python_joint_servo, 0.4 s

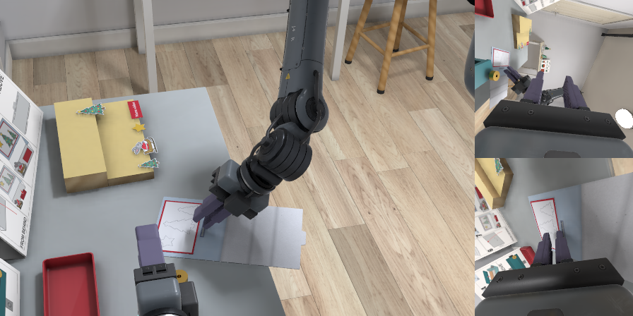R joints 40 63 -103 114 20 -63 6, 393 -317 37, 61 -21 -77, -72 26 -64, 13. L joints 57 29 -93 78 2 41 -32, 512 -80 241, -1 -100 0, 0 0 100, 41. Torso joints 699. Camera 550 529 911, -19 -74 -65, -97 23 2
right.servo_j([0.690, 1.091, -1.798, 1.997, 0.349, -1.105, 0.098])
right.gripper.move(0.013)
left.servo_j([1.002, 0.500, -1.616, 1.360, 0.043, 0.718, -0.565])
left.gripper.move(0.041)
torso.move(0.699)

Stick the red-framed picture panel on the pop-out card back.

right.servo_j([0.602, 1.093, -1.403, 1.988, -0.466, -1.031, 0.588])
